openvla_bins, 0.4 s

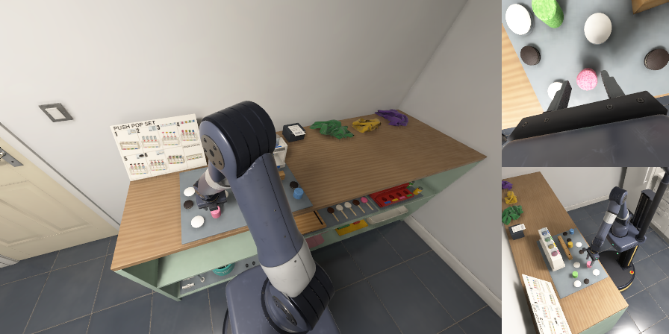R -162 171 761, -9 49 87, 95 -21 21, 59. Base. Head -17 46. Camera 743, 0 -70 -72

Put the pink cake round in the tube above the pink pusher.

128 143 144 128 128 128 137 128 128 128 128 128
